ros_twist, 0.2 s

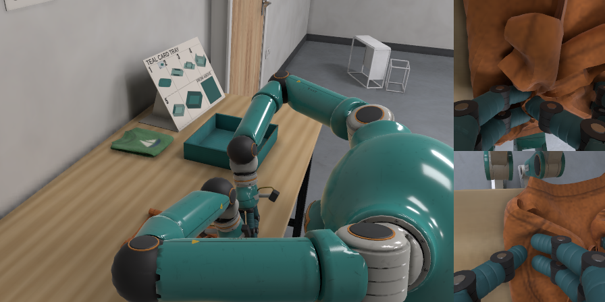R 318 -98 821, -23 24 -94, 6 97 23, 3, tips 0 -11 145, 12 10 147, -12 9 147. L 319 -5 822, -21 -24 -95, 6 -97 23, 0, tips 0 5 142, 12 -6 144, -12 -5 144. Base. Camera 157 742 1548, 24 -84 -48, -96 -29 3

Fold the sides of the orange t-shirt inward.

right_twist: {linear: {x: -0.072, y: -0.001, z: -0.005}, angular: {x: 0.00, y: 0.00, z: 0.00}}
right_gripper: {position: 0.009}
right_thumb: {thumb_x: 0.000, thumb_y: 0.000, thumb_z: 0.000}
right_index: {index_x: 0.000, index_y: 0.000, index_z: 0.000}
right_middle: {middle_x: 0.000, middle_y: 0.000, middle_z: 0.000}
left_twist: {linear: {x: -0.067, y: 0.003, z: -0.001}, angular: {x: 0.00, y: 0.00, z: 0.00}}
left_gripper: {position: 0.000}
left_thumb: {thumb_x: 0.000, thumb_y: 0.000, thumb_z: 0.000}
left_index: {index_x: 0.000, index_y: 0.000, index_z: 0.000}
left_middle: {middle_x: 0.000, middle_y: 0.000, middle_z: 0.000}
cmd_vel: {linear: {x: 0.000, y: 0.000}, angular: {z: 0.00}}
